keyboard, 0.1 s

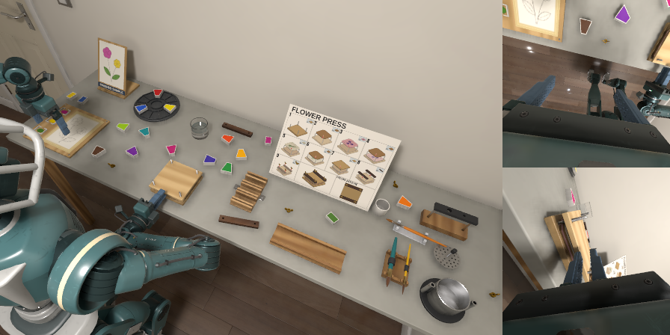R -291 989 645, 42 7 91, 4 -100 6, 16. L -632 756 757, 0 100 0, 90 0 -43, 110. Base. Camera 1046, 3 78 62, 100 -4 0

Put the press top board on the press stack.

R> r17 s1 k1 j1 z20
